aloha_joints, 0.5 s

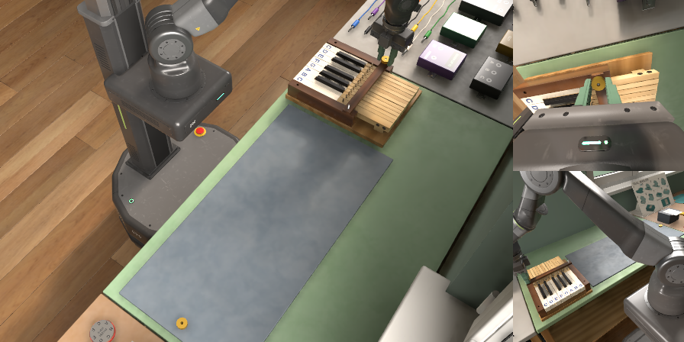R joints -48 55 64 0 61 -36, 522 414 91, 0 0 -100, 99 -11 0, 25. Torso joints 405. Base. Camera 918 -766 1258, -33 45 -83, 81 59 -1
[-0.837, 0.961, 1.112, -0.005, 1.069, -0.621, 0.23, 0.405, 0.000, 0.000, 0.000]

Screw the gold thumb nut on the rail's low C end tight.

[-0.839, 0.965, 1.102, -0.007, 1.078, 0.422, 0.00, 0.405, 0.000, 0.000, 0.000]
